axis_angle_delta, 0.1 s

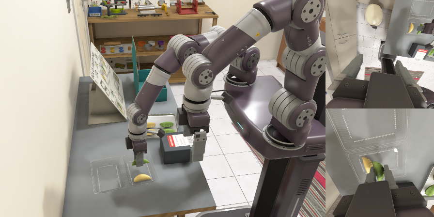R 508 -16 62, 1 0 -100, 11 -99 0, 26. L 376 249 353, 0 0 -100, 0 -100 0, 94. Base. Camera 566 853 888, -14 -82 -56, -99 16 1

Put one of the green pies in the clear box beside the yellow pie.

right position: 0.0 0.0 -0.2; gripper: 2.5
left position: 0.0 0.0 0.0
